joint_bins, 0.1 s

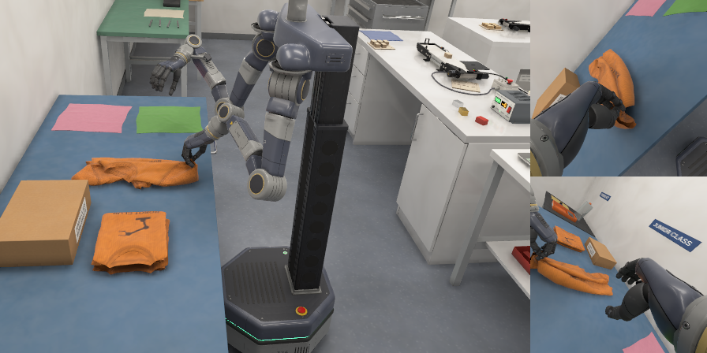R joints 16 29 28 102 63 -116 -59, 455 -245 1034, 29 41 -87, 50 71 50, 62, tips 15 9 124, 21 85 126, 4 86 125, -12 86 122, -28 88 109. L joints 57 27 -116 122 -6 -83 52, 349 27 875, 4 -1 -100, -96 26 -4, 0, tips 12 -60 116, 23 -59 126, 2 -58 126, -12 -52 122, -28 -54 109. Torso joints 612. Base. Camera 384 1517 1727, -16 -84 -52, -99 15 7

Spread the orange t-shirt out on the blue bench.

128 128 128 128 128 128 128 164 128 128 128 128 128 128 128 128 128 128 128 128 128 128 128 131 130 121 127 127 129 133 0 128 128 128 128 128 128 128 128 128 128 128 128 128 128 128 128 128 128 128
